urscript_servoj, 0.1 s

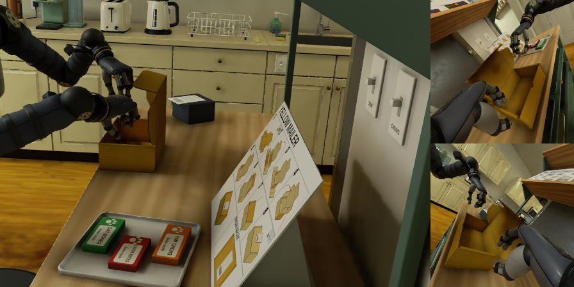R joints 36 54 -28 106 106 -54 -42, 525 -169 1002, 19 47 -86, 35 79 51, 30, tips 15 24 124, 24 69 125, 6 70 125, -10 40 66, -21 39 59. L joints 30 45 -25 134 56 -71 13, 459 121 995, 21 -21 -95, -70 65 -30, 31, tips 15 -24 125, 24 -69 125, 6 -70 125, -10 -40 66, -21 -39 60. Torso joints 677. Base. Camera 752 -1355 1425, 1 94 -35, 100 1 5
servoj([0.6260, 0.9353, -0.4966, 1.8425, 1.8496, -0.9463, -0.7305]) # right
rq_move(174) # right
set_thumb([0.015, 0.024, 0.124]) # right
set_index([0.024, 0.069, 0.125]) # right
set_middle([0.006, 0.070, 0.125]) # right
set_ring([-0.010, 0.040, 0.066]) # right
set_little([-0.021, 0.039, 0.059]) # right
servoj([0.5230, 0.7922, -0.4304, 2.3334, 0.9757, -1.2416, 0.2338]) # left
rq_move(173) # left
set_thumb([0.015, -0.024, 0.125]) # left
set_index([0.024, -0.069, 0.125]) # left
set_middle([0.006, -0.070, 0.125]) # left
set_ring([-0.010, -0.040, 0.066]) # left
set_little([-0.021, -0.039, 0.060]) # left
set_torso([0.677])
set_base([0.000, 0.000, 0.0000])

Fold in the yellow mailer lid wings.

servoj([0.6983, 0.8053, -0.4454, 1.4892, 2.0759, -1.1839, -1.0671]) # right
set_middle([0.006, 0.070, 0.126]) # right
set_little([-0.021, 0.039, 0.060]) # right
servoj([0.7223, 0.6008, -0.6188, 2.2396, 0.8256, -1.4814, 0.3822]) # left
rq_move(174) # left
set_ring([-0.011, -0.040, 0.066]) # left
set_base([0.000, 0.000, -0.0002])
